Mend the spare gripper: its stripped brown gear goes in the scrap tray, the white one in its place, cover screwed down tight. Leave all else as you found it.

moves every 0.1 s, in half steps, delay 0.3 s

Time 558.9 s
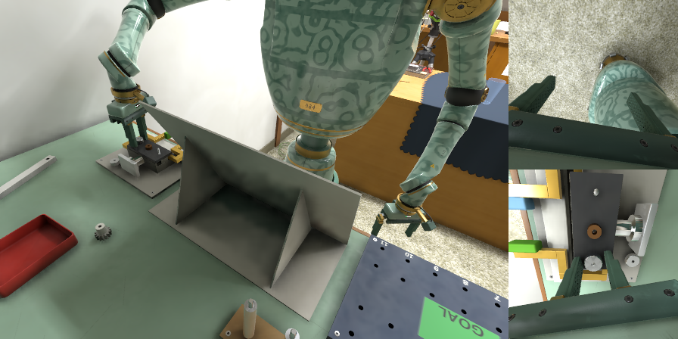C537 R427606415500600500457499410034e430526482 L628676392500600500400500495110e656565427

hold
hold
R500498500500452500466
R500498500500406500500
R500500502500390500500
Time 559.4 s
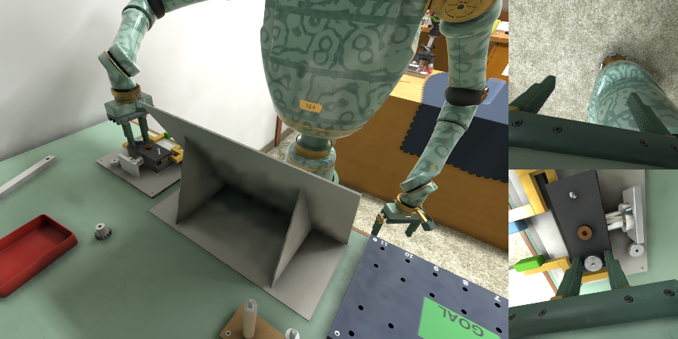C537 R427606415500600500440500420034e430526482 L628676392500600500400500495110e656565427

R500500502500390500500
R500498500500390502500e498494498
R500498500500390502500
R500498500502390502500
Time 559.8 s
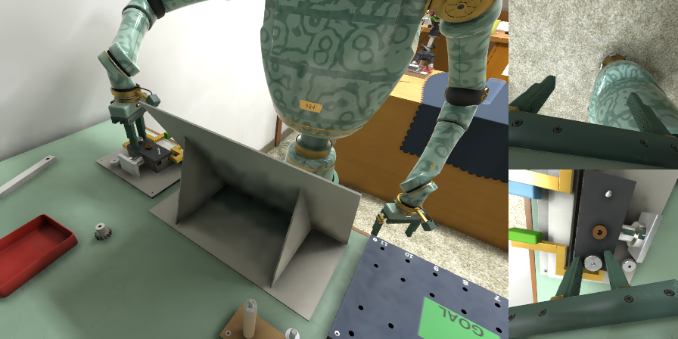C537 R427606415500600500491500400034e430526482 L628676392500600500400500495110e656565427

R500498500502390502500
R500498500502388500500
R500498500502388500500
R500498500500390502500
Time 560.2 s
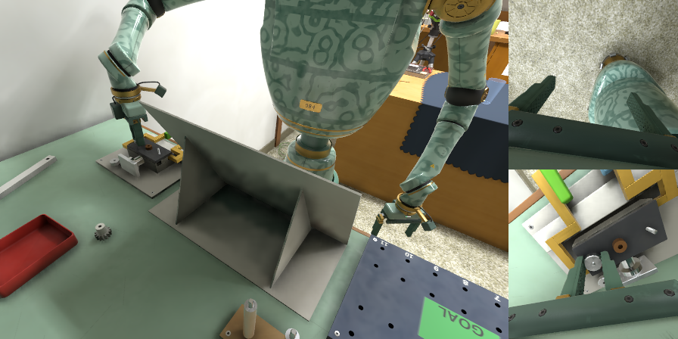C537 R427606415500600499568500426024e430525482 L628676392500600500400500495110e656565427

R500498500500390502500
R500498500500388502500
R500498500500388502500
R500498500500390502500
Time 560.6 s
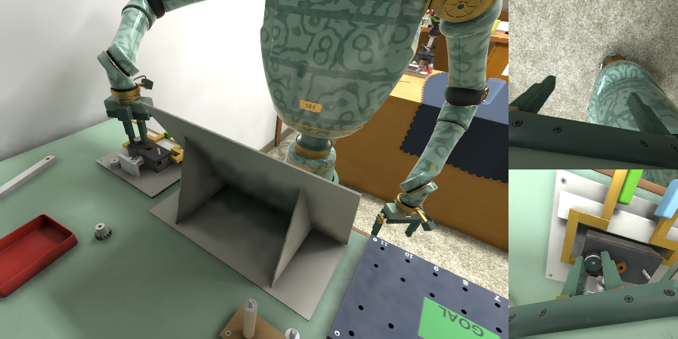C537 R427606415500600500600500500024e430525482 L628676392500600500400500495110e656565427

R500498500500390502500
R500498500500388504500
R502498500500388502500
R502498500500390502500
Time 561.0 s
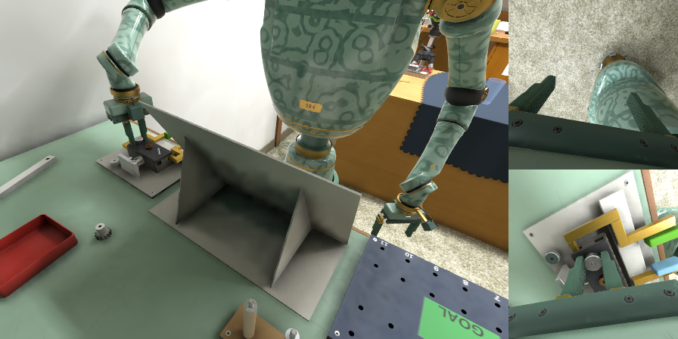C537 R427606415501600500567500575024e430526482 L628676392500600500400500495110e656565427

R502498500500390500500
R502498500500390500500
R502498500500390500500
R502498500500388500500
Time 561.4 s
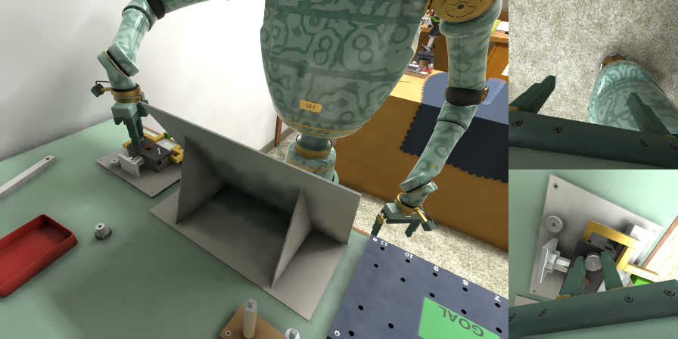C537 R427606415500600500490500599024e431526482 L628676392500600500400500495110e656565427

R502498500500388500500
R502498500500390502500
R502498500500398502500
R502498500500434500500
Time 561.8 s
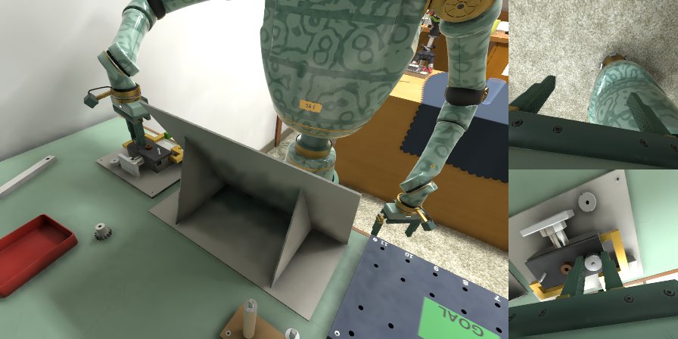C537 R427606415500600500419500559024e431526483 L628676392500600500400500495110e656565427

hold
hold
hold
R502498500500546500510
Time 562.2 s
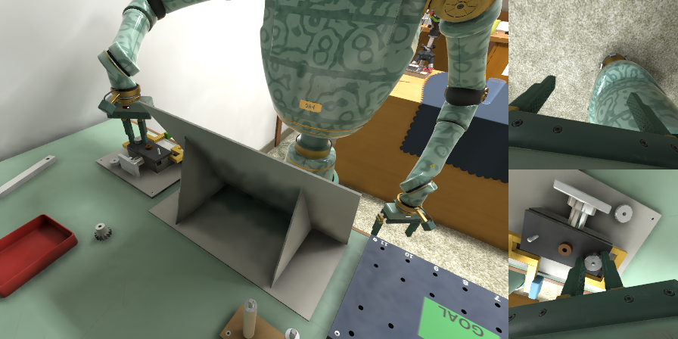C537 R427606415500600500400500494024e431526483 L628676392500600500400500495110e656565427

R502498500500592500509
R500498502500610500500
R498500502500612500500
R498500500500612498500
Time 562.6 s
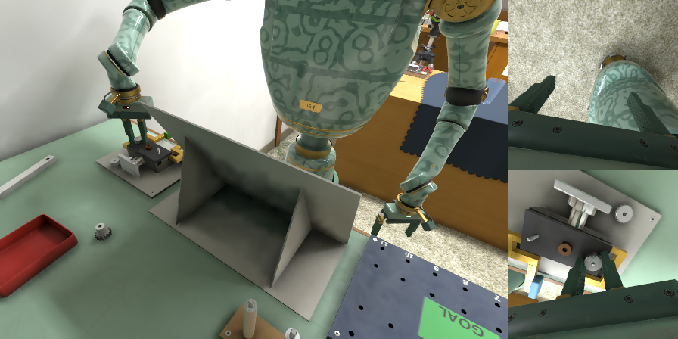C537 R427606415500600499400500505034e431526483 L628676392500600500400500495110e656565427

R500500500500612498500
R502500500500610500500
R502500500500610500500
R500500500500610500500
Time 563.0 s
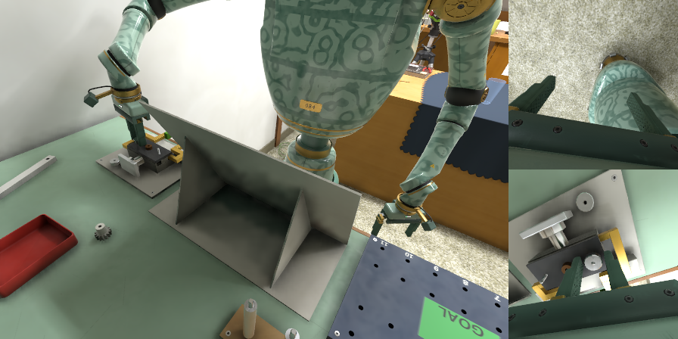C537 R427606415500600500437500578033e431526483 L628676392500600500400500495110e656565427

R498500500500610500500
R500500500500612500500e496492498
R500498500498612498500
R500498500498610498500
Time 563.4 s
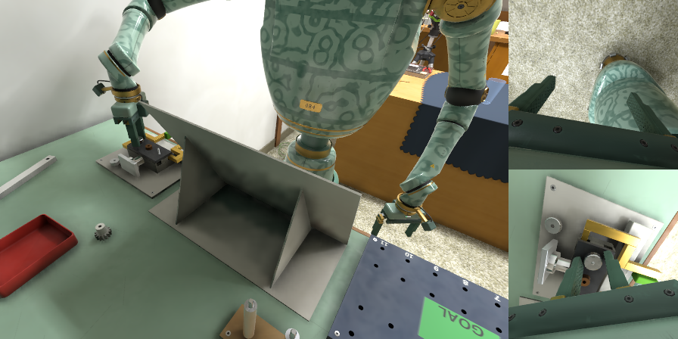C537 R427606415500600500525500597033e431526483 L628676392500600500400500495110e656565427

R500500502500610498500
R500500502500612500500
R500500500500612500500
R502500500500610498500
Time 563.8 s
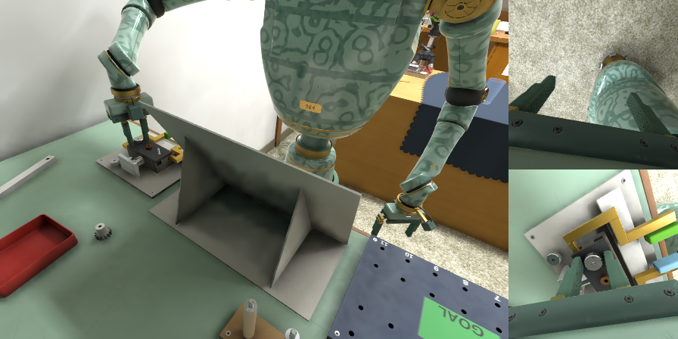C537 R427606415500600499588500547033e430525482 L628676392500600500400500495110e656565427

R500500500500610498500
R500498500500610500500
R500498500500610500500
R500500500498610498500
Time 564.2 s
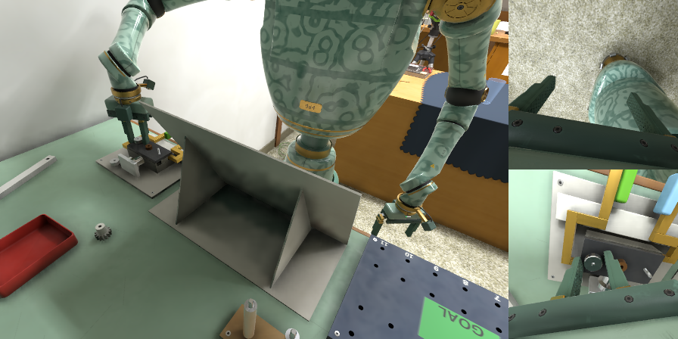C537 R427606415500600500597500475033e430525482 L628676392500600500400500495110e656565427

R500500500498612498500
R500500500500612500500
R502500500500610500500
R502500500500610500500
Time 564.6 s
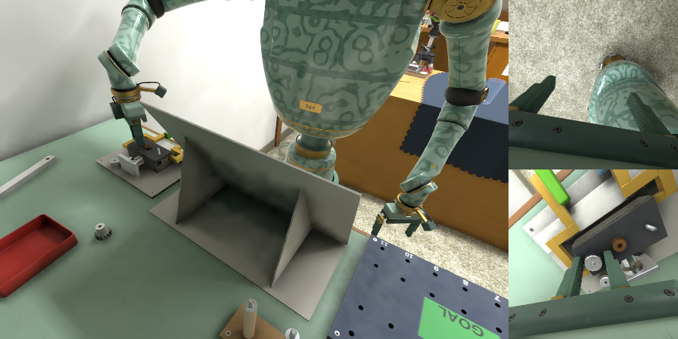C537 R427606415500600500547500412033e430525482 L628676392500600500400500495110e656565427

R500498500500602500500
R500498500498564500500
R500500500498524500500
hold
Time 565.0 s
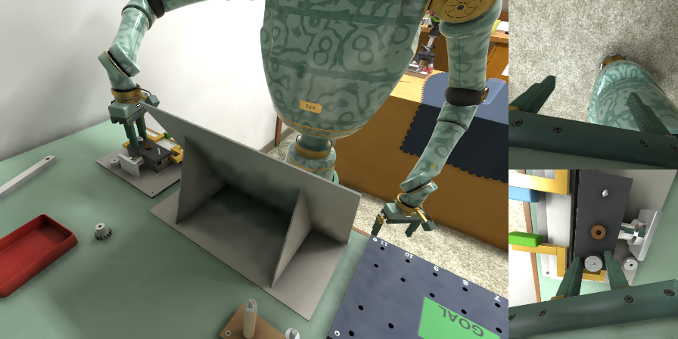C537 R427606415500600500466500406033e430525482 L628676392500600500400500495110e656565427

hold
R500498500500452500467
R500498500502406500500
R500500500502390500500
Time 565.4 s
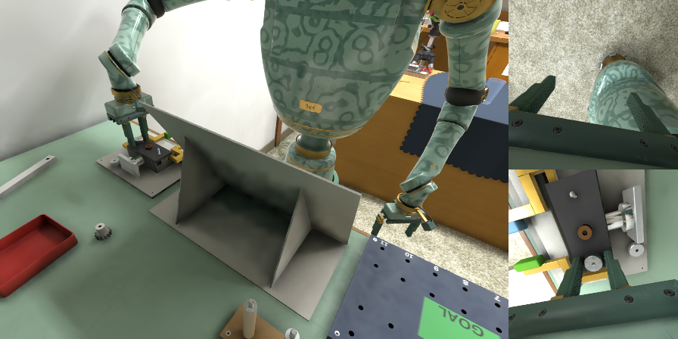C537 R427606415500600500440499420033e430525482 L628676392500600500400500495110e656565427

R500498500500390500500
R500498500500390500500
R500498500500388502500
R500498500500388502500
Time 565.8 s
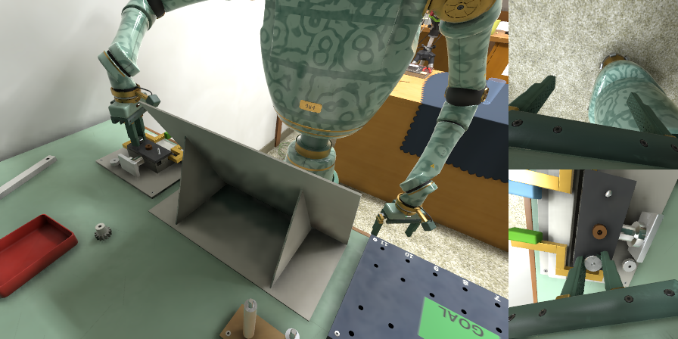C537 R427606415500600500502500400024e430525482 L628676392500600500400500495110e656565427

R500498500500390502500
R500498500500390502500
R500498500502388502500
R500498500502388502500
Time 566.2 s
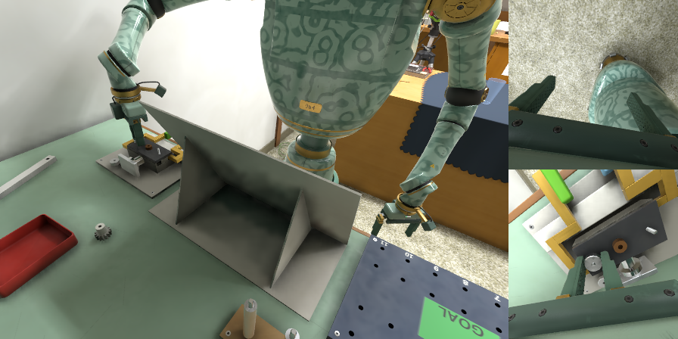C537 R427606415500600499568500427024e430525482 L628676392500600500400500495110e656565427

R500498500500390502500
R500498500500390502500
R500498500500390502500
R502498500500388502500
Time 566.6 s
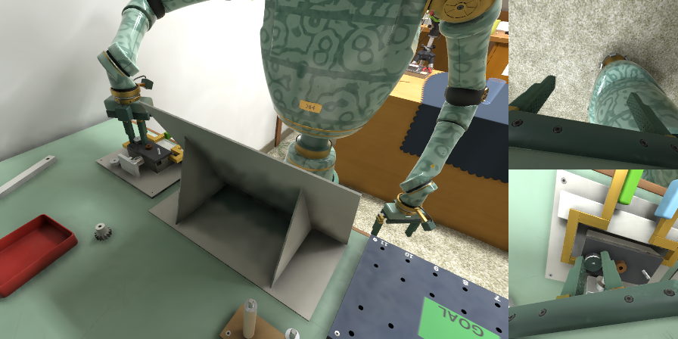C537 R427606415500600500600500501024e430526482 L628676392500600500400500495110e656565427

R502498500500388502500
R502498500500390502500
R502498500498390502500
R502498500498388502500
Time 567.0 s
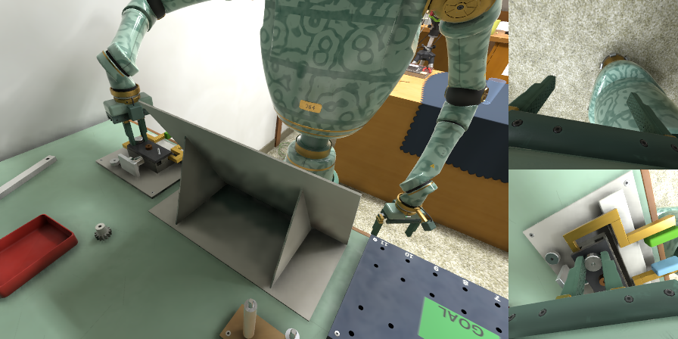C537 R427606415501600500558499581024e431526482 L628676392500600500400500495110e656565427

R502498500500388502500e498492500
R502498500500390502500
R502498500500390500500
R502498500500388500500
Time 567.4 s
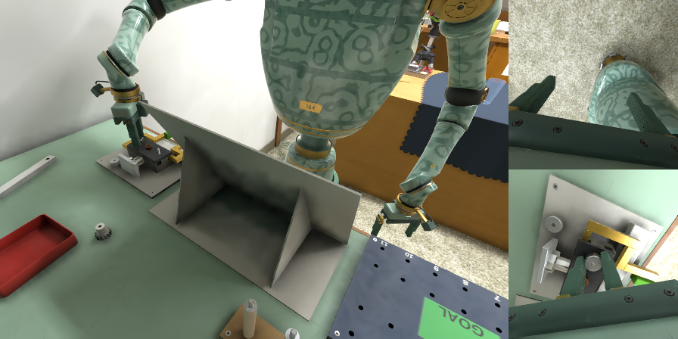C537 R427606415500600500490500599024e431526483 L628676392500600500400500495110e656565427

R502498500500388500500
R502498500500390500500
R502498502500398502500
R502498502500436502500
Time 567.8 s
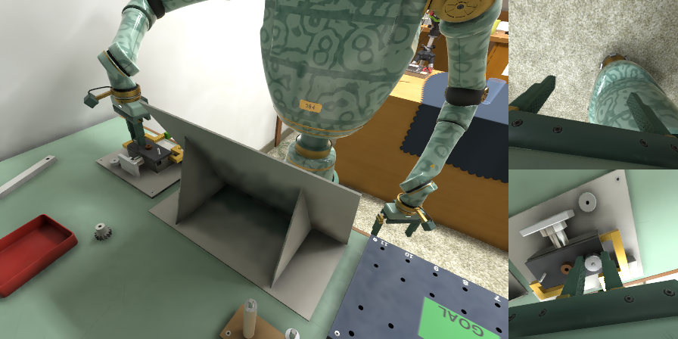C537 R427606415500600500419500559024e430526482 L628676392500600500400500495110e656565427

R502498502500476500500
hold
hold
R502498500500548500510
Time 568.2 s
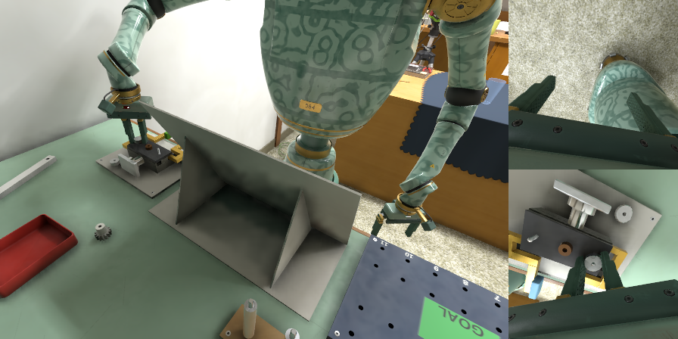C537 R427606415500600499400500495024e431526483 L628676392500600500400500495110e656565427

R502498500500594500509
R500498502500610500500
R498500502500612500500
R500500500500612498500
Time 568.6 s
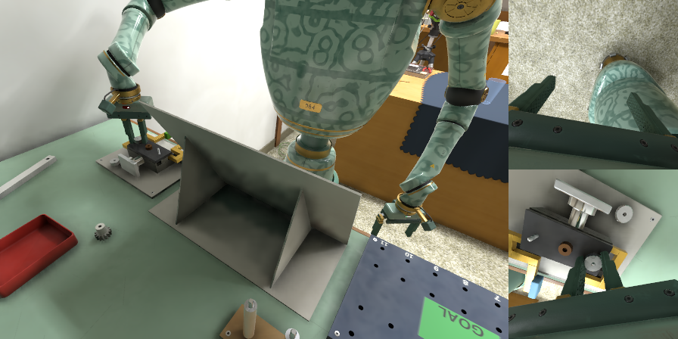C537 R427606415500600499401500516034e431526483 L628676392500600500400500495110e656565427

R500500500500610498500
R500500500500610500500
R500500500500610500500
R502498500500610500500
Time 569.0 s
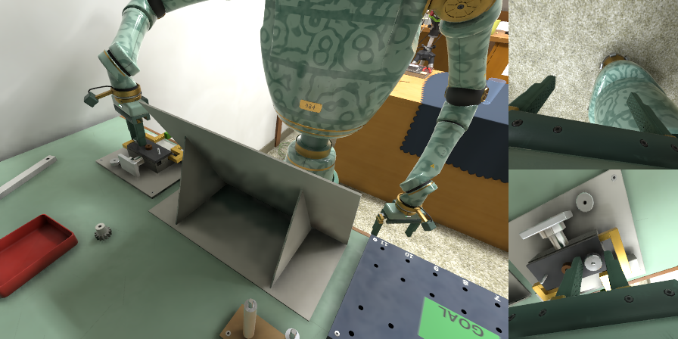C537 R427606415500600500437500578033e431526483 L628676392500600500400500495110e656565427

R500498500500612498500
R500500500500612498500
R500500500500610500500
R500500500500610500500
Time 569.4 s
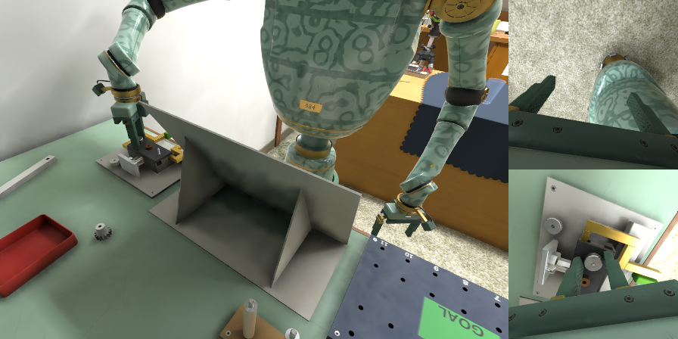C537 R427606415500600500525500597033e430526482 L628676392500600500400500495110e656565427

R500498500498610500500
R500498500498610500500
R502500502500610498500
R500500502500612498500
